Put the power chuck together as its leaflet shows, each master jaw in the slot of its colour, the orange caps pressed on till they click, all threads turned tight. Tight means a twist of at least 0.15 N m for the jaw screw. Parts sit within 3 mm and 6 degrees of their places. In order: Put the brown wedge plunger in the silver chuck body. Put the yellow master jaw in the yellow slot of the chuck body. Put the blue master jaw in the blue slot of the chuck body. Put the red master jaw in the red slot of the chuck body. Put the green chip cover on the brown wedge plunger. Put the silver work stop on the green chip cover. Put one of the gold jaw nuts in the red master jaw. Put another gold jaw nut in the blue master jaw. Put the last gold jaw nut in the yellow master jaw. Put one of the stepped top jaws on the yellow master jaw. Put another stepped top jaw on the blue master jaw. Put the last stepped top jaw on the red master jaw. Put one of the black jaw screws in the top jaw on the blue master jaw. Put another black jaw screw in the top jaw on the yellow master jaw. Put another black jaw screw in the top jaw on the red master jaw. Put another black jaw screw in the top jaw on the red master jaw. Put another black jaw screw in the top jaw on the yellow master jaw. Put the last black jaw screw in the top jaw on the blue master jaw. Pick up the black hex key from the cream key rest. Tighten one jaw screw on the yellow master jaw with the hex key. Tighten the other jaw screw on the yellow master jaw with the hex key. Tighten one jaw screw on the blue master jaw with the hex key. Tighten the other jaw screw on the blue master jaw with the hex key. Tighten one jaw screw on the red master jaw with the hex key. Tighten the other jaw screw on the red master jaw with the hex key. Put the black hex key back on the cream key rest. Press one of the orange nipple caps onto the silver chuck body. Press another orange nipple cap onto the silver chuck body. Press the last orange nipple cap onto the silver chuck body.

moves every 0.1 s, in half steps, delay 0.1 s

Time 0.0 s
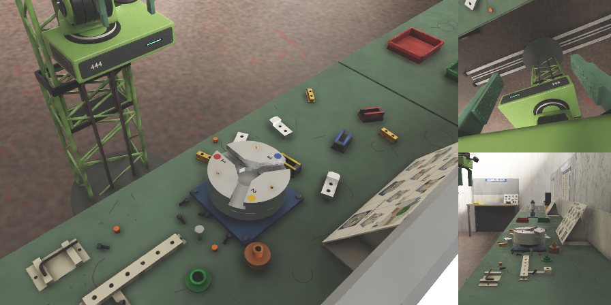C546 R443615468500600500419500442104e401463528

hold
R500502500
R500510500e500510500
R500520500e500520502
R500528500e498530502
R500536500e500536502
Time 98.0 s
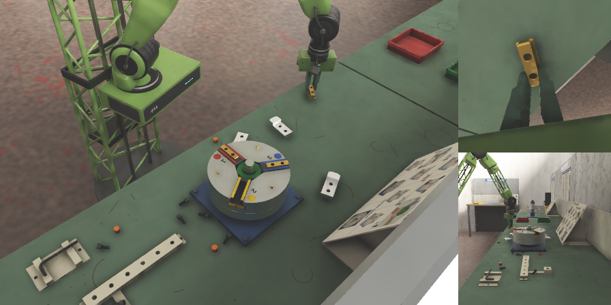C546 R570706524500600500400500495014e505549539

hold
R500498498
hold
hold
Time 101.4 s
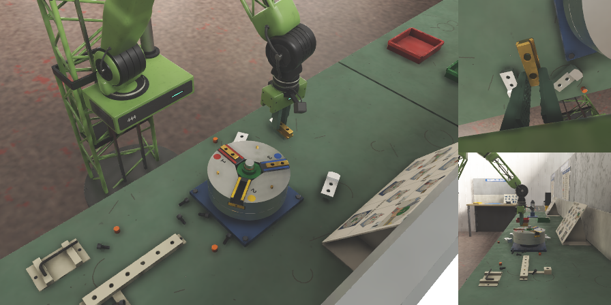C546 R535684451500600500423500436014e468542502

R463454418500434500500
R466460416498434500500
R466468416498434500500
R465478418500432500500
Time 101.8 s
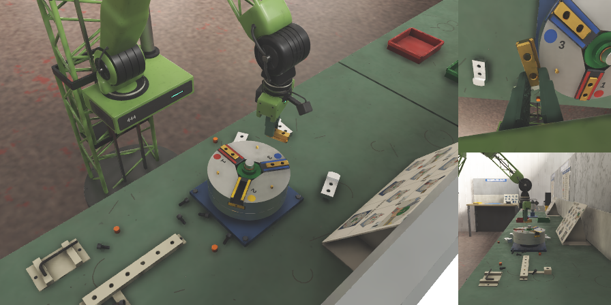C546 R528675434500600501460501408014e462541497

R465488418500432500500
R466494416498432500500
R464498414498432500500
R462498414498432500500
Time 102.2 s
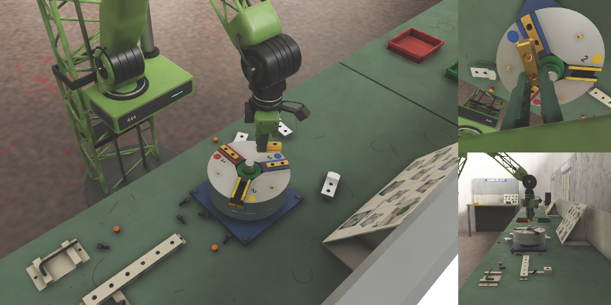C546 R521672416500600501510501400014e459543489

R464500414498430500500
R464500416498430500500
R464500414500430502500
R464502414500430500500
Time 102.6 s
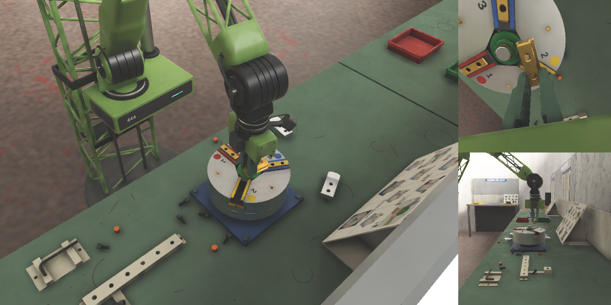C546 R513672398500600500558500418014e457547478

R466512414498432500500
R467538422498438500500
R471564433498446500500
R484568459500466500500
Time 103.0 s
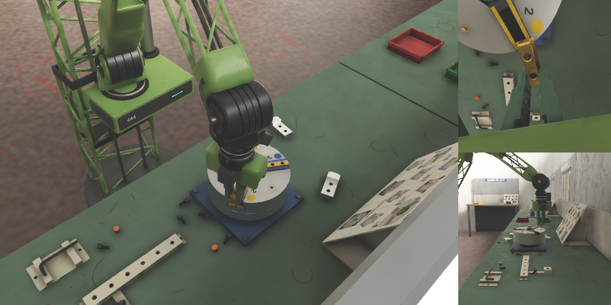C546 R505675380500600500590500456014e455553466

R494548485
R500526500498498500500
R500512500
R500502502500500500500
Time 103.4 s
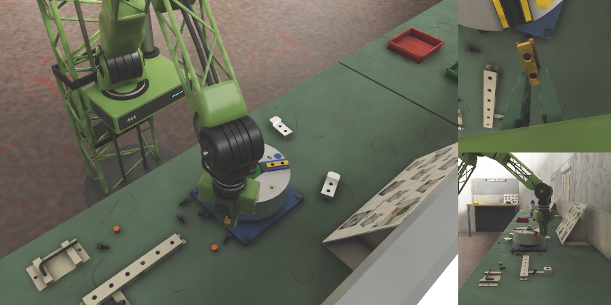C546 R503686374500600500595500470014e457558458

hold
hold
hold
hold
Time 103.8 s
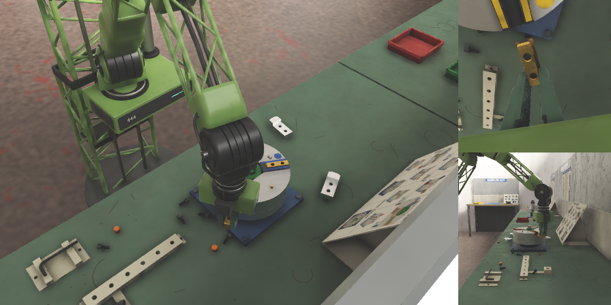C546 R503687374500600500595500470014e457558458

hold
R502498502
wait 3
R503500508
R506498517
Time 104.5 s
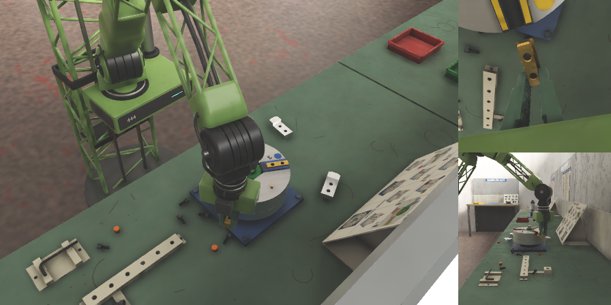C546 R503687375500600500595500470014e457558459

R505498519500498500500
R504498515
R504500513
R506500517
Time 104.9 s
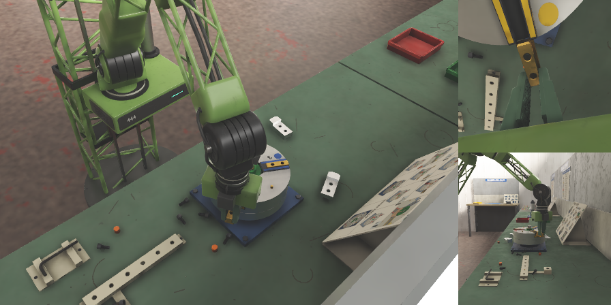C546 R504686378500600500596500471014e458557461

R507500523
R508498527
R508498529
R508500527
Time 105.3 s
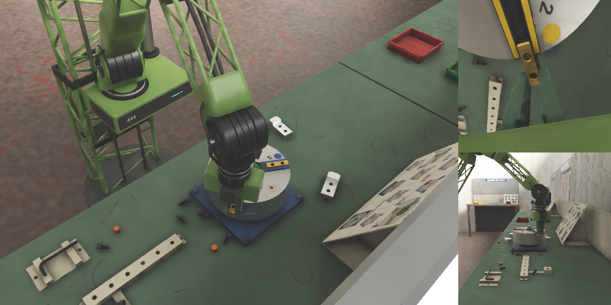C546 R506686383500600500596500471014e458555463

R506500517
hold
hold
hold
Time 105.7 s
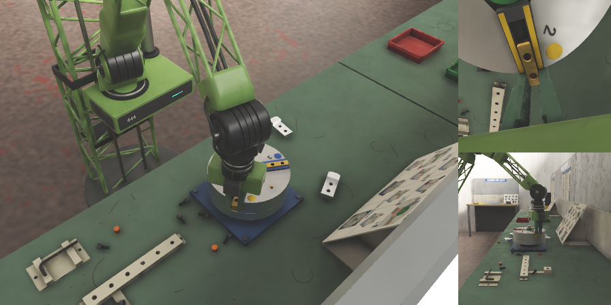C546 R507686386500600500596500471014e458554466

hold
R500500500500500500510
R500500500500500500504
hold
hold
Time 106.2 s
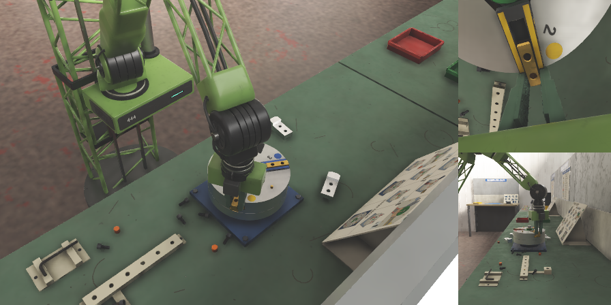C546 R507687386500600500596500471021e458554466

R499500494
R494500483
R492500475
R492500473
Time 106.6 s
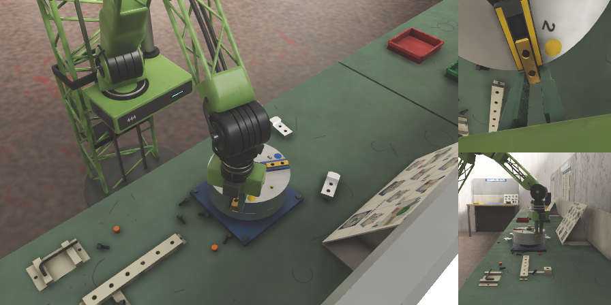C546 R506686385500600500596500471018e458555465

R495502481500500500482
R497504492
R500504502
R503504508
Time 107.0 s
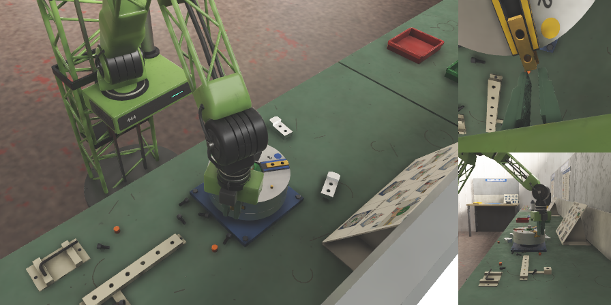C546 R505687381500600500596500471007e458556462

R504502513
R504500515
R504500515
R506500515
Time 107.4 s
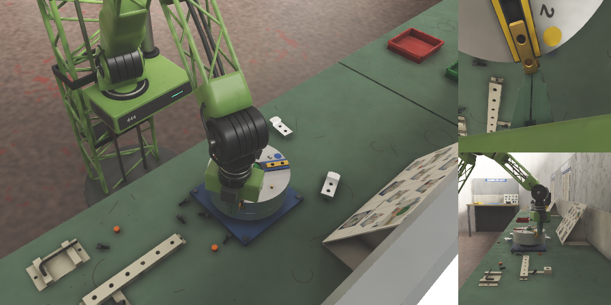C546 R506687383500600500596500471000e458556463

R506500515
R504500515
R503500510
hold
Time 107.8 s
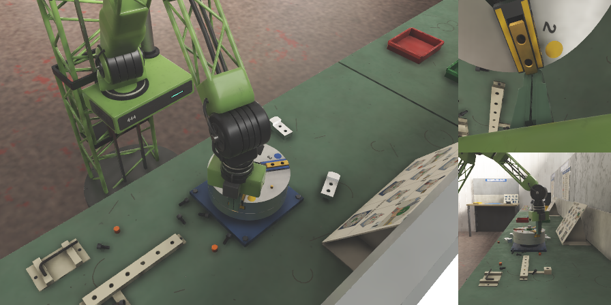C546 R507687386500600500596500471000e459555465

hold
hold
R497482492
R500466488500500500510
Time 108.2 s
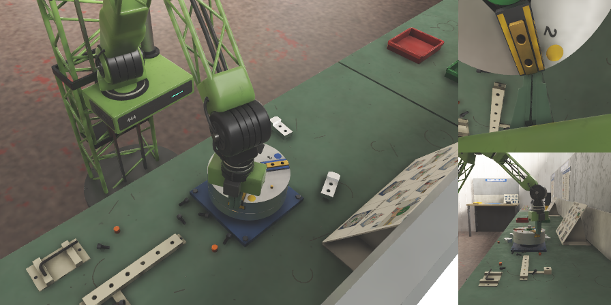C546 R507687387500600500596500471000e459554465

R524456503500502500508
R557460526500504500513
R586472547500504500500
R603484559500504500521
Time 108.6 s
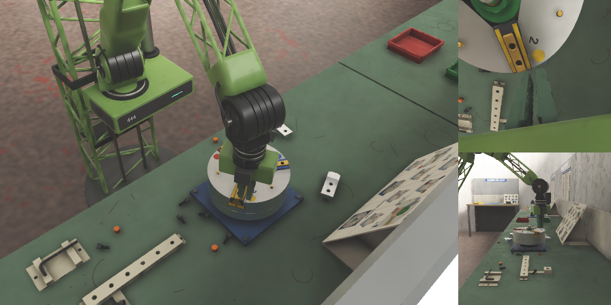C546 R515678389500600500595500469012e459553469

R612494565502506500500
R614498567502506500518
R612508565500506500500
R610520564500506500509
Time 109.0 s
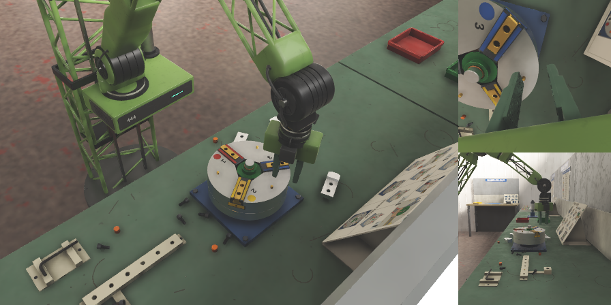C546 R538677403499600500594501465040e471554476

R604538561500504498500
R597560558500504498500
R588576551500504500500
R576578545500504500500
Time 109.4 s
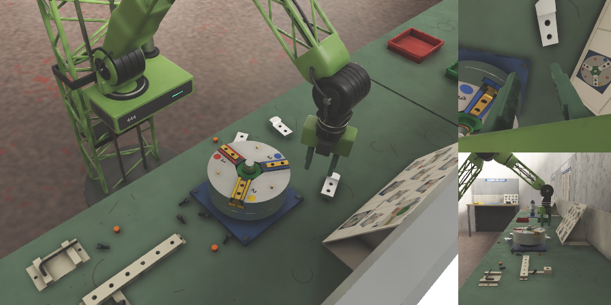C546 R560687416499600500592500462045e485559479

R558564533500504498500
R537542523
R517520510
R505508505
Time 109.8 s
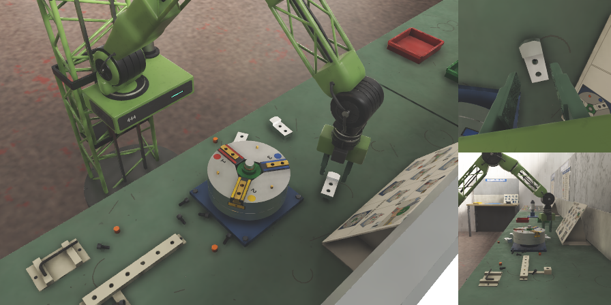C546 R571699422500600500591500460045e497566479

hold
hold
R500518498
R500536498
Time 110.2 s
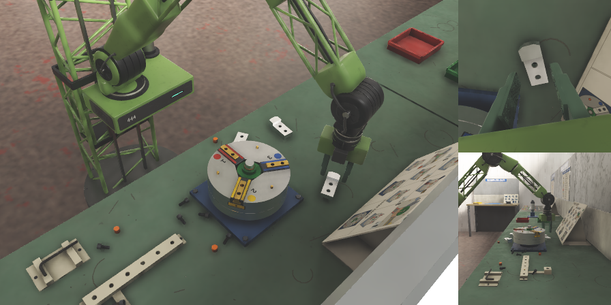C546 R571700422500600500592500460045e498567479

R500546500
R498540502
R500534500
R500528498
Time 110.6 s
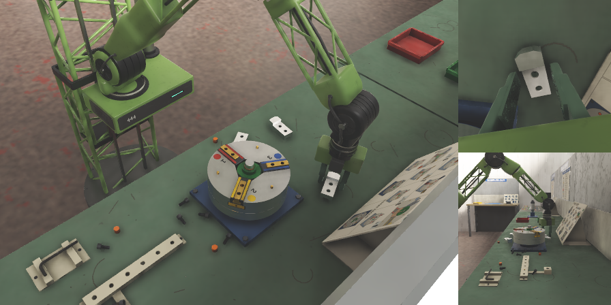C546 R571709422500600500592500460045e501570477

R500512500
hold
hold
R500500500500500500460
R500500500500500500460
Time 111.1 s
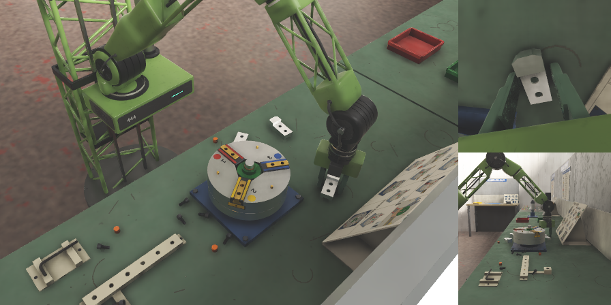C546 R571711422500600500592500460045e502572476

R500500500500500500460
R500500500500500500462
hold
hold
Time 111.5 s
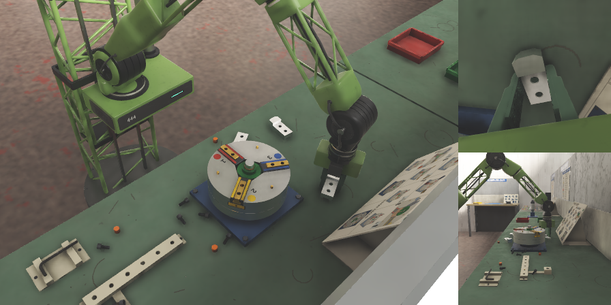C546 R571711422500600500592500460032e502572476

R500492500
R500478500
R500466500
R500464500
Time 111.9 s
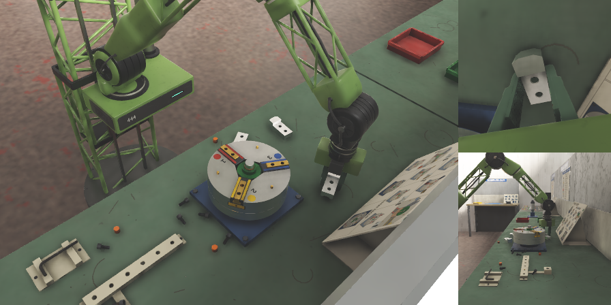C546 R571708422500600500592500460032e501571476

R500474500
R500486500
hold
hold
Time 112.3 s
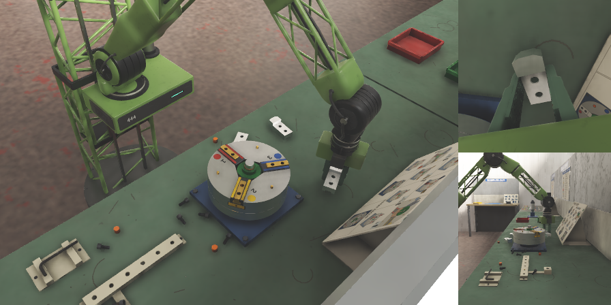C546 R571704422500600500592500460032e499569478

hold
R490482497
R479460493500498500500
R464430487
R452414481500498500500
